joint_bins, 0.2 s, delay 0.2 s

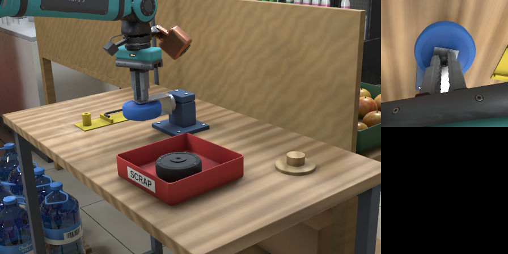R joints -35 -6 106 0 80 -11, 492 306 119, -1 0 -100, -72 69 1, 12. Camera 330 -959 481, 21 92 -34, 97 -23 -4

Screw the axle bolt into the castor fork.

128 128 128 128 127 212 0
